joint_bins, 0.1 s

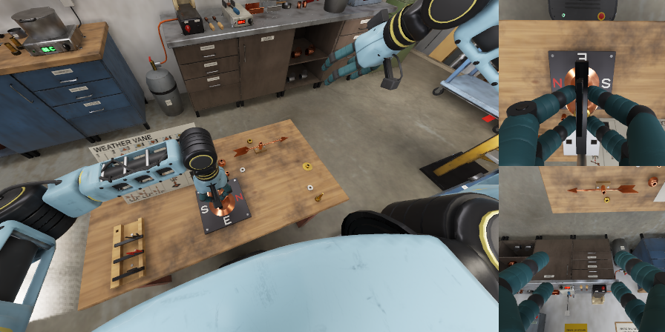R joints 104 96 -75 123 87 -81 -62, 454 -399 552, 62 0 -79, 0 100 0, 65, tips 19 -41 131, 19 41 131, -19 40 131, -19 -40 131. L joints 70 21 -84 112 72 -96 1, 351 1 297, 0 0 -100, -2 100 0, 5, tips 19 11 131, 19 -11 131, -19 -11 131, -19 11 131. Torso joints 797. Base. Camera 118 -26 783, 51 -18 -84, -34 -94 0

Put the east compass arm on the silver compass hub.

128 128 128 128 128 128 128 148 128 128 128 128 128 128 128 128 128 128 128 128 128 127 128 127 128 128 127 0 128 128 128 128 128 128 128 128 128 128 128 128 128 128 128 128
